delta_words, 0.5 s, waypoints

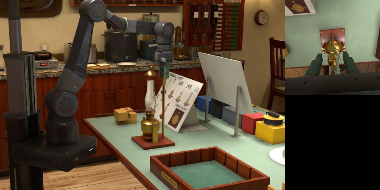R 108 368 2045, 0 100 0, 39 0 -92, 47. Base. Camera 1514, 0 22 97, 100 -1 0

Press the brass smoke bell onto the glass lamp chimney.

R left 7 up 77 near 3 B500500500
